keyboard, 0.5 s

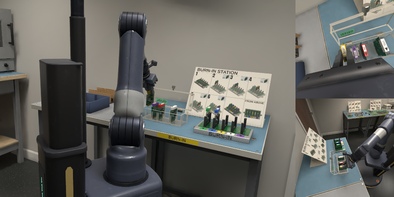R 28 288 1395, 31 79 53, 86 0 -51, 13. Base. Camera 431, 1 23 97, 100 -4 0

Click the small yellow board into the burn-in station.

> d59 r53 s34 q1 x13
